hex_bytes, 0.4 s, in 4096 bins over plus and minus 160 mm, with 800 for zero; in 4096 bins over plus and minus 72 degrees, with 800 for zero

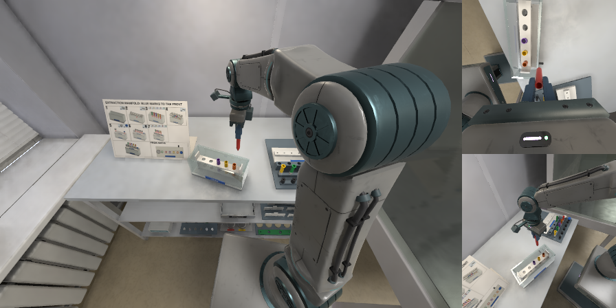R 31 390 464, 1 100 0, 22 0 98, 15. Base. Camera 641, 0 74 68, 100 0 0

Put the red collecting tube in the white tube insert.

CA769387D8017FE8C0FFF800800800
